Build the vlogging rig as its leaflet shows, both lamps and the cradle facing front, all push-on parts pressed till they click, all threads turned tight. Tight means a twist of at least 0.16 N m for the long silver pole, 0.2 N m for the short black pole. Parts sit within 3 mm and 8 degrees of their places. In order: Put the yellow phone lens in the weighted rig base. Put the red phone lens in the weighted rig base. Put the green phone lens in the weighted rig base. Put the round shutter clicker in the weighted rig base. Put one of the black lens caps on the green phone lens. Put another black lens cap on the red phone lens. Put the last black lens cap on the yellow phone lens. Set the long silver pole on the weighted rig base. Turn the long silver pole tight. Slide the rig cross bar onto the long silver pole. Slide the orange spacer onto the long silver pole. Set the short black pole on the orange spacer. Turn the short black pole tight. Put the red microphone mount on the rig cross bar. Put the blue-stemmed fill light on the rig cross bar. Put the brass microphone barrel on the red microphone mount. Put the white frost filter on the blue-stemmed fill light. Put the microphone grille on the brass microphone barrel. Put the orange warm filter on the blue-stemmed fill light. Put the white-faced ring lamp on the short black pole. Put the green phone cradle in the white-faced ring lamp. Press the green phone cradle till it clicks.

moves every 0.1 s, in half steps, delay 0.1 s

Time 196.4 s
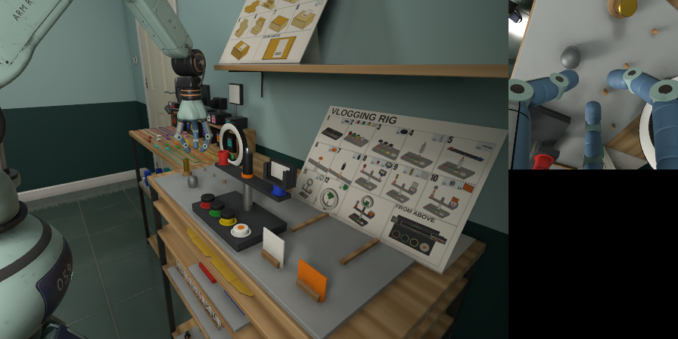C521 R447559462500600499579501562034t500475646i522512646m479512646e420445401

R460530549
R471522535
R481514525
R488510517
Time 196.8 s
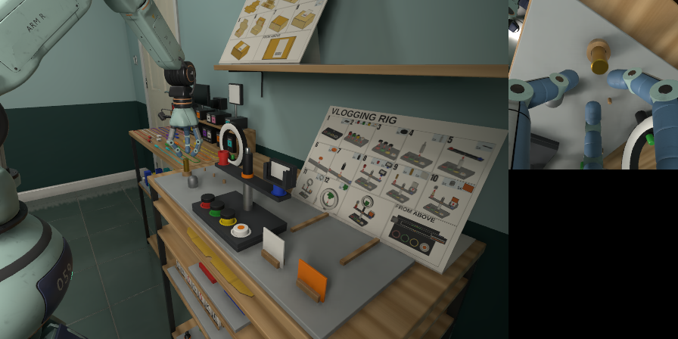C521 R439565472500600499579501562034t500475646i522512646m479512646e418450407

hold
R498502501
hold
hold
